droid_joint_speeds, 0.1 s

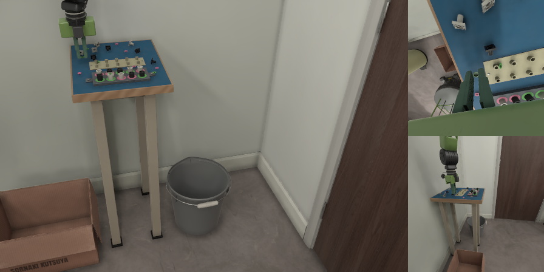R joints -7 61 101 0 17 -38, 867 101 823, 1 0 -100, 71 -70 1, 12. Torso joints 816. Camera -46 -848 1401, 73 37 -58, 47 -88 4

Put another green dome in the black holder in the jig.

[0.19, -0.16, 0.30, 0.01, -0.14, -0.20, 0.90, 0.000]
